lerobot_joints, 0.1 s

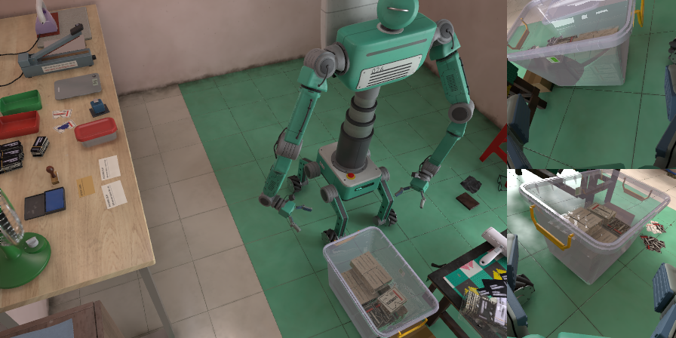R joints 19 27 28 30 105 -87 5, 249 -398 383, 76 59 -27, 62 -79 -1, 116. L joints 40 15 35 49 84 -52 -20, 349 124 383, 40 -82 -42, -92 -34 -21, 116. Torso joints 239. Base. Camera 1174 -1066 1960, -62 27 -74, 39 92 0
{"right_j1.pos": 19.1, "right_j2.pos": 27.4, "right_j3.pos": 27.7, "right_j4.pos": 29.8, "right_j5.pos": 105.2, "right_j6.pos": -87.1, "right_j7.pos": 4.8, "right_grip.pos": 100, "left_j1.pos": 40.5, "left_j2.pos": 15.4, "left_j3.pos": 35.4, "left_j4.pos": 49.1, "left_j5.pos": 83.7, "left_j6.pos": -52.4, "left_j7.pos": -20.4, "left_grip.pos": 100, "t1.pos": 238.9, "forward.pos": 0.0, "left.pos": 0.0, "turn_left.pos": 0.0}

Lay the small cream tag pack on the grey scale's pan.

{"right_j1.pos": 19.1, "right_j2.pos": 27.4, "right_j3.pos": 27.8, "right_j4.pos": 29.7, "right_j5.pos": 105.2, "right_j6.pos": -87.1, "right_j7.pos": 4.8, "right_grip.pos": 100, "left_j1.pos": 40.5, "left_j2.pos": 15.5, "left_j3.pos": 35.4, "left_j4.pos": 49.2, "left_j5.pos": 83.7, "left_j6.pos": -52.3, "left_j7.pos": -20.5, "left_grip.pos": 100, "t1.pos": 238.9, "forward.pos": -1.5, "left.pos": -1.9, "turn_left.pos": -4.3}
